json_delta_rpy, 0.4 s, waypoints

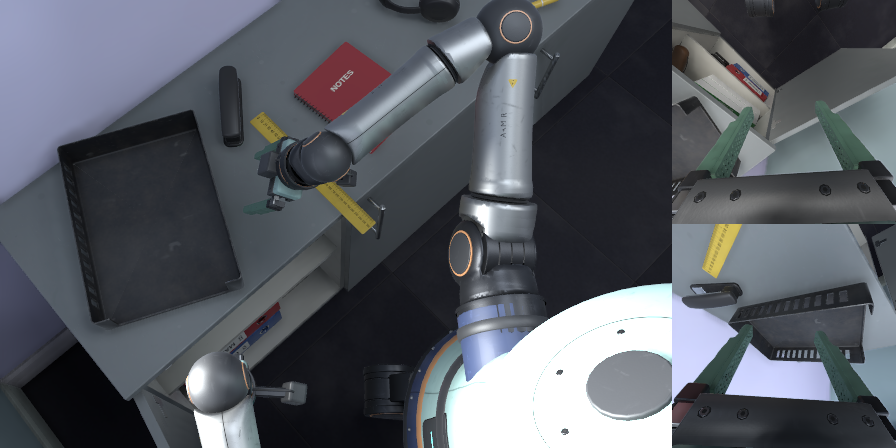R 377 -421 902, 49 -26 -83, 25 96 -15, 80. L 405 -70 905, 0 0 -100, 0 100 0, 80. Camera 282 50 1891, -3 -37 -93, -100 7 0

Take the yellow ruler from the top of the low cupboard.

{"right": {"position": {"x": 45.7, "y": -13.7, "z": -45.3}, "rotation": {"roll": -8.1, "pitch": -23.9, "yaw": -6.7}}, "left": {"position": {"x": 0.1, "y": -0.1, "z": -0.1}}}
